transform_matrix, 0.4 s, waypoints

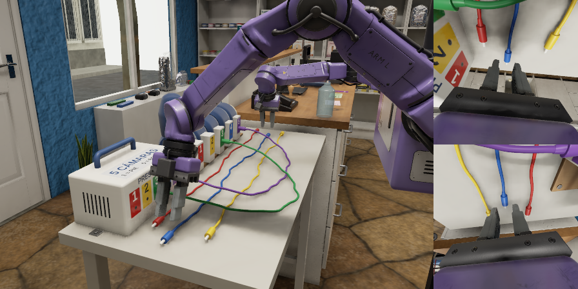R 489 -490 64, 0 -34 -94, 100 -1 0, 28. L 568 293 61, 6 34 -94, -98 18 0, 28. Base. Camera 275 877 428, 29 -90 -32, -95 -30 0
right matrix: 0.009 1.000 -0.003 0.489 0.942 -0.010 -0.336 -0.490 -0.336 0.000 -0.942 0.064; gripper: 0.028
left matrix: -0.172 -0.983 0.062 0.568 -0.924 0.182 0.335 0.293 -0.341 0.000 -0.940 0.061; gripper: 0.028
base: 0.000 0.000 0.000

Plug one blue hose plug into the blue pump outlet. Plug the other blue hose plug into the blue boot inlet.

right matrix: 0.090 0.995 -0.032 0.489 0.935 -0.096 -0.343 -0.495 -0.344 0.001 -0.939 0.017
left matrix: -0.086 -0.996 0.029 0.567 -0.936 0.091 0.341 0.296 -0.342 0.002 -0.940 0.017
